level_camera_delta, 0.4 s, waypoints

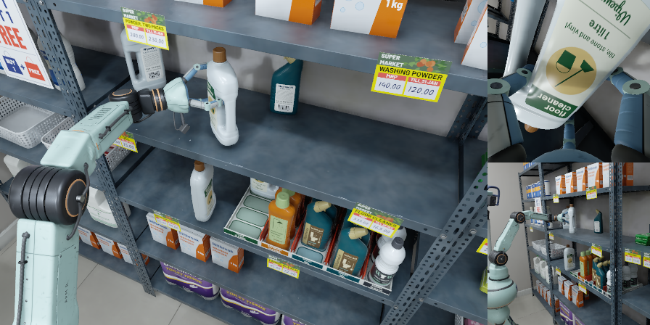R -72 524 849, 94 0 33, -33 -2 94, 101, tips 0 -61 146, 49 30 147, -48 30 147. Base. Camera 1071, 0 69 72, 100 0 0

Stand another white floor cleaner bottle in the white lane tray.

R494498481498498499485t500532497i486480498m506480499 B500500500
